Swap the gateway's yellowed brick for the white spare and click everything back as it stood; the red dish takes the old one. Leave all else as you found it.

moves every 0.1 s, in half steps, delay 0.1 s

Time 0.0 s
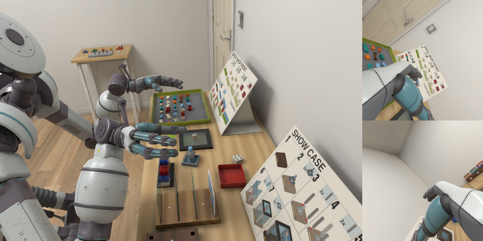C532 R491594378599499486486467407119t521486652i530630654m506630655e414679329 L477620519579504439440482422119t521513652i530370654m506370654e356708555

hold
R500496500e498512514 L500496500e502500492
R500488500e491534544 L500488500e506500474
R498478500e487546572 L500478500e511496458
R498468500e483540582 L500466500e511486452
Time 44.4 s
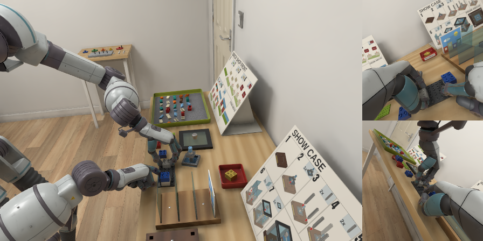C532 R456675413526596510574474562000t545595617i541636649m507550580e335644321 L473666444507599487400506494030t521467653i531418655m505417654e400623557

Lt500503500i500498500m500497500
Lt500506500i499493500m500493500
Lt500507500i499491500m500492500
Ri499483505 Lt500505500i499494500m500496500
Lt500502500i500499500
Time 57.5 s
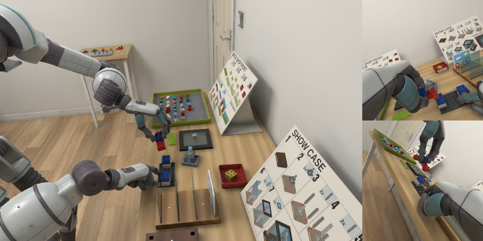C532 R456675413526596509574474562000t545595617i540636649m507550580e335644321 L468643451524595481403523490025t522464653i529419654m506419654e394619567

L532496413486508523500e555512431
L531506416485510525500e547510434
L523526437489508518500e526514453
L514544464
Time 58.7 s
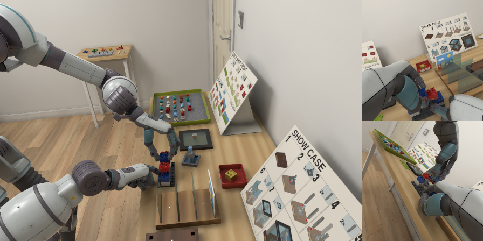C532 R456675413526596509574474562000t545595617i540636649m507550580e335644321 L473650433508595470400506494025t522464653i529419654m506419654e401624553

L504504499498508501500
Ri499483505 L504506499498508501500
Ri499482506 L502510501
L502512499500502500500
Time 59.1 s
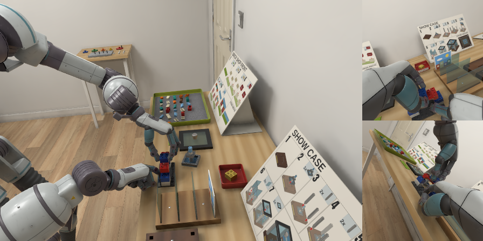C532 R456675413526596509574474562000t545595617i540636649m507550580e335644321 L473651433506595469400506499025t522464653i529419654m506419654e401624554

L502512499
Ri500483506 L504512499
L504514499
L504512499
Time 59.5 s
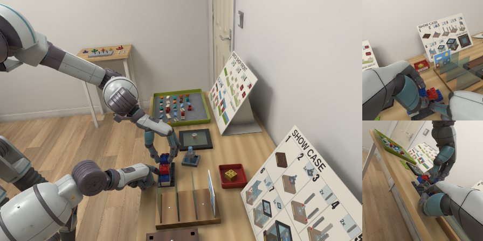C532 R456675413526596509574474562000t545595617i540636650m507550580e335644321 L473652433507595469400507499025t522464653i529419654m506419654e400624554

Ri500483505
hold
Lt503465487
hold
Ri500484505 L502512499
L504518499
L504524499
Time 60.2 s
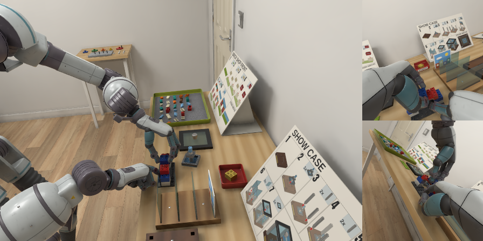C532 R456675413526596509574474562000t545595617i540636650m507550580e335644321 L473652433507595469400507499025t522464653i529419654m506419654e400624554

L504530499
L502532499
Lt504464486i500524492
L504530499
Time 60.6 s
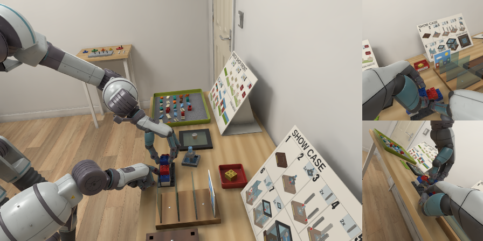C532 R456675413526596509574474562000t545595617i540636650m507550580e335644321 L473653433507595469400507499025t522464653i529419654m506419654e399625555

L504520499e504498499
L504510499t502472491i500519494m500510497
Ri501484505 L503504497t500490498i500507498m500504499
L503502497t500501500i499500500m500500499
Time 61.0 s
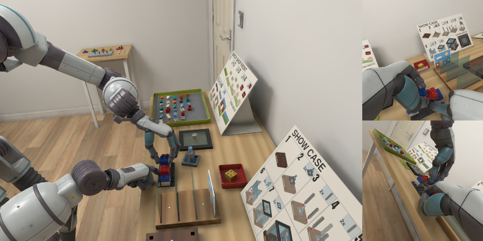C532 R456675413526596509574474562000t545595617i540636650m507550580e335644321 L473653433507595469400507499025t522464653i530419654m506419654e400624555

Li500499500m500499500
Li500499500
Ri500484504 L502502499t501500500i500499500m500499500
Lt501502500i500497500m500497500
Lt500507500i500493500m500493500
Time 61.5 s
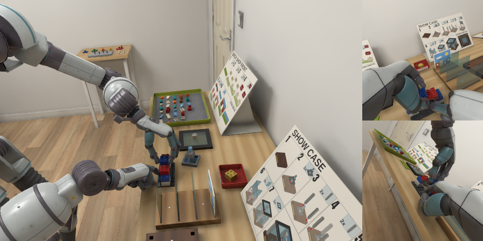C532 R456675413526596509574474562000t545595617i540636650m507550580e335644321 L473653433506595469400507499030t522467653i530416655m505417654e400624555

Lt500509500i500493500m500493500
Ri500483505 Lt499505500i500496500m500496500
L502500499502500499500
L501478502507498494500i500501500
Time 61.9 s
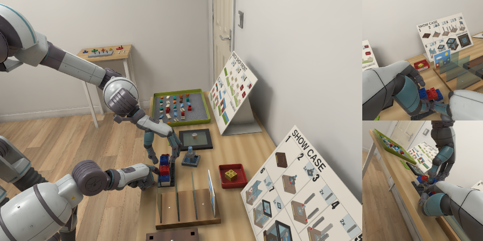C532 R456675413526596509574474562000t545595617i540636649m507550580e335644321 L473653433507595469400507499044t522474653i530409655m505410654e400624555

L499454502511496486500
L497454503517492480500
Ri500483506 L494470502522490475500e520496477
L495482504525490472500
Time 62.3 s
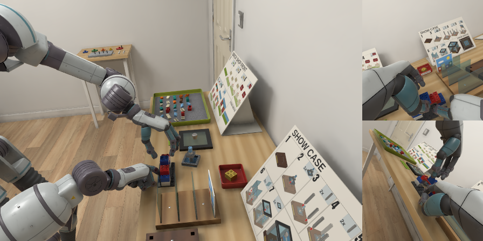C532 R456675413526596509574474562000t545595617i540636649m507550580e335644321 L473645434518596478402517497043t521474653i530410655m505410654e403623552

L495482504524492474500
L499492502516494483500
hold
L504504499
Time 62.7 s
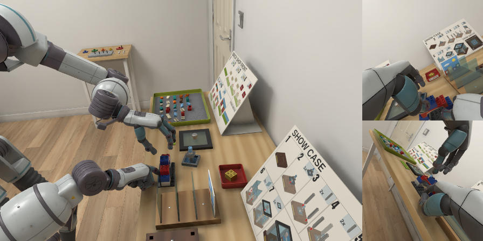C532 R456675413526596509574474562000t545595617i540636650m507550580e335644321 L472642435533594492406533495043t521474653i530410655m505410654e405623548

hold
hold
Ri499484505 Lt505497501i500495500m500499500
Lt536480497i502472499m500484504
Lt560456482i504444489m500456503
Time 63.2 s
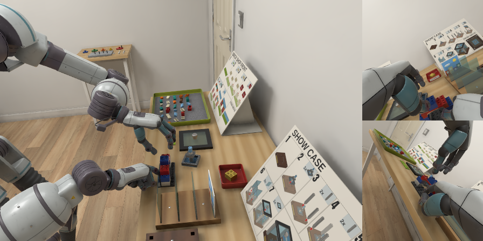C532 R456675413526596509574474562000t545595617i540636650m507550580e335644321 L472642435533594492406533495044t524473654i530407655m505409654e405623548

Lt559433461i506432476m501419484
Lt527424447i506447472m501422472
Lt495437452i504472481m501448471
Lt482463473i502488490
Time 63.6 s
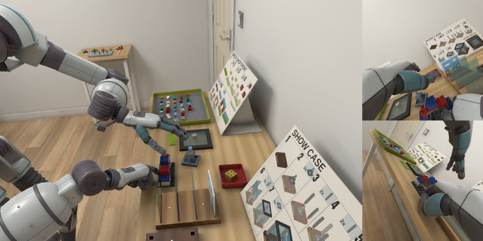C532 R456675413526596509574474562000t545595617i540636650m507550580e335644321 L472642435533594492406533495048t592397609i536335631m506323639e405623548

L502504501t488488492i499500501m500496496
Lt494508508i492527521m499524516
Ri500484504 Lt492527516i487567532m499589522
Lt480544515i491595524m501623482
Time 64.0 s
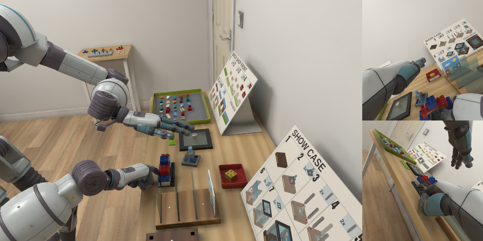C532 R456675413526596509574474562000t545595617i540636650m507550580e335644321 L472642435533594492406533495023t574379598i532343639m506328641e405624548

Ri500485504 Lt465554502i497584507m503600448
Lt464546493i501546496m502546444
Ri500484505 Lt477528492i500515496
Lt488512497m501502491
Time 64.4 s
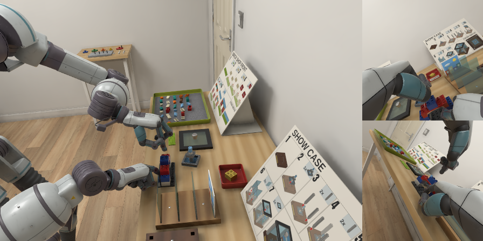C532 R456675413526596509574474562000t545595617i540636649m507550580e335644321 L472642435533594492406533495000t544434606i527446652m508445598e405624548

Lt486511497i498492502
Ri500483506 L504506499t487510497i498490502
L504514499t488507497i498489501
L502522499t488511498i497488501
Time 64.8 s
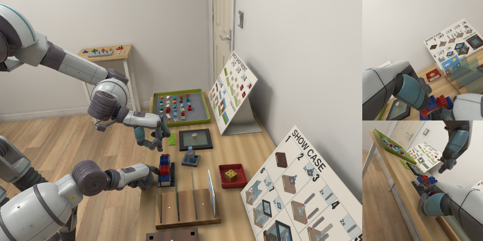C532 R456675413526596509574474562000t545595617i540636649m507550580e335644321 L472642435533594492406533495000t544435606i528454648m509446593e405624548

L502526499t489511499i497487503
L504526499i496482506
L504528499t495506498i498494502
Ri500484505 L504532501t496503497i498494503e493504504
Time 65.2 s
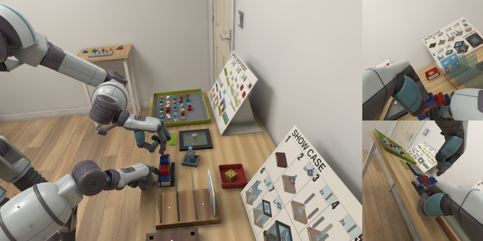C532 R456675413526596509574474562000t545595617i540636650m507550580e335644321 L472646435533594492406533495000t534444605i527443649m509446593e404625548

L502536501i499497503e493504504
R498508499 L504536499t498500497
R496464499 L502538499i499500502
R479434500 L502546499t500499499
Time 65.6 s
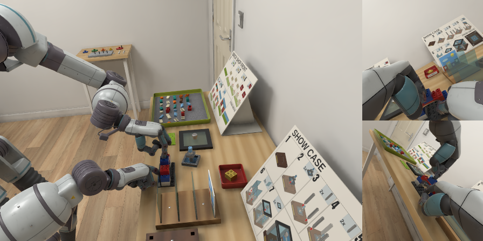C532 R456674413525597508574476562000t545595617i540636650m507550580e337644321 L472650435534594492406534495000t531447601i526441651m509446593e402626549

R451422496i499487503 Li498494504
R444426487497500503500i500507498 Lt499499499i499498501
R465418475502502501500i500511497 Li500499501
R493428471504502501500i500513496 Li500498500
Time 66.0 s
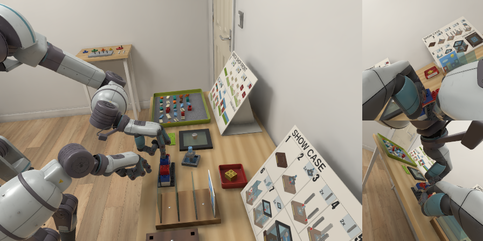C532 R446658411523597505575479563000t545595617i540624654m507550580e335639315 L471650435535593491406535495000t530446601i526439653m509446593e401627549

R505462482i500509497 Li499497501
R507492494 Li500499500
L506548500i500503499
Li501504499
